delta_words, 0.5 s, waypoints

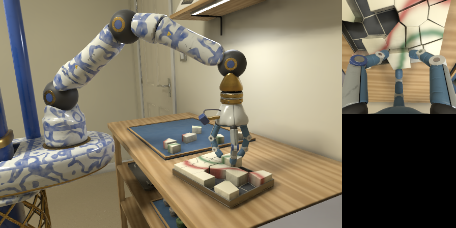R 158 253 641, -1 100 0, 9 0 100, 48, tips 0 -32 146, 27 16 146, -28 16 146. Base. Camera 310, -1 19 98, 100 4 0

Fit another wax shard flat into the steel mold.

R right 1 down 8 tipleft 1 close 15t500506499i493494498m508495497 B500500500
